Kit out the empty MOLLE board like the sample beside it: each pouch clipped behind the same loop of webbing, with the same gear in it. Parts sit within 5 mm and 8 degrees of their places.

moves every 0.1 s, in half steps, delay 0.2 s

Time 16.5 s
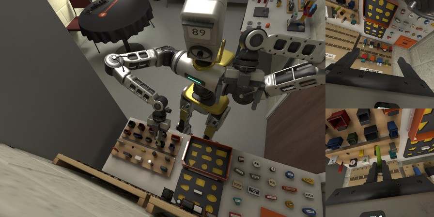C557 R470703327482587453593500464013e425627394 L549629326485585449596500472110e625601341

R544512497
R516506498
hold
R500500500
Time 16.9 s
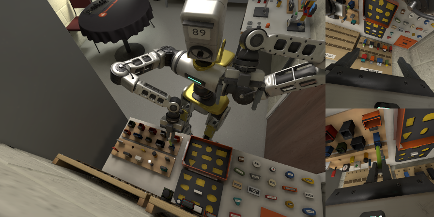C557 R484705326482587453593500464013e434629380 L549629326485585449596500472110e625601341

hold
R501506502
R501516502
R500532500
R498548501
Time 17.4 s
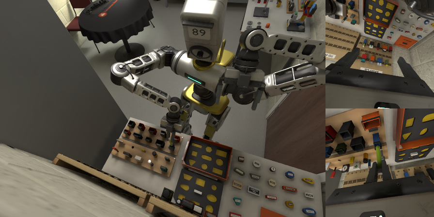C557 R484706326482587453593500464013e434629380 L549629326485585449596500472110e625601341

R498556501
R500558500
R500548500
R500530500
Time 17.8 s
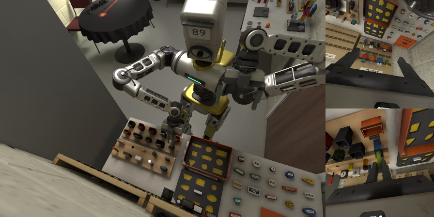C557 R484717326482587453593500464013e434636377 L549629326485585449596500472110e625601341

R500516500
hold
hold
hold
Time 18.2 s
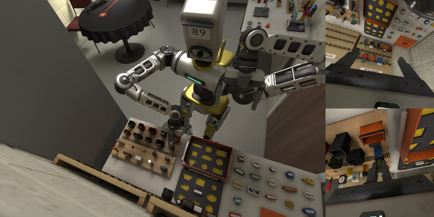C557 R484723326482587453593500464013e435641375 L549629326485585449596500472110e625601341

R500502500500500500523
R500504500
R500508500e505498496
R500514500
R501528502
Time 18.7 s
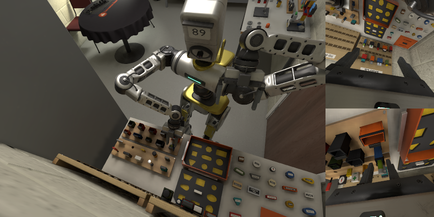C557 R484724326482587453593500464036e435641375 L549629326485585449596500472110e625601341

R501538502
R500526500
hold
R500502500
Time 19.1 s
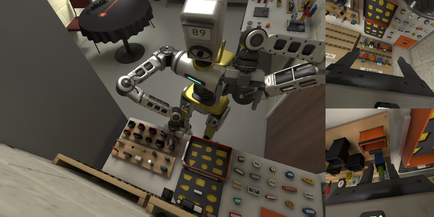C557 R484730326482587453593500464036e436645374 L549629326485585449596500472110e625601341

hold
R500500500
R500498500500500500480
hold
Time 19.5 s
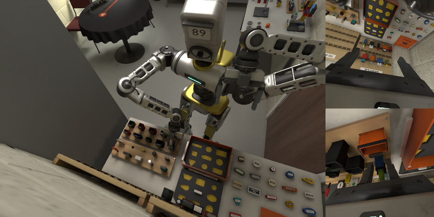C557 R484731326482587453593500464036e436646374 L549629326485585449596500472110e625601341

hold
hold
R500492500
R498470501
